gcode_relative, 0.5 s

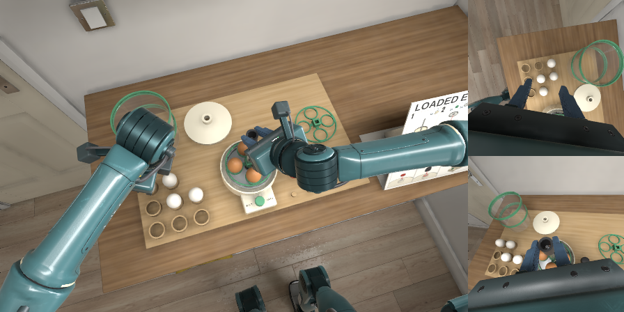R 532 31 1136, 69 24 -68, 34 -94 0, 27. L 507 273 1154, 13 30 -95, 92 -40 0, 55. Base. Camera 293 134 1682, 35 -8 -93, -28 -96 -2

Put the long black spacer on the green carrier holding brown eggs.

T1 G91 G1 X0.4 Y0.0 Z-85.3 A0.0 B0.0 C0.0 S0.0
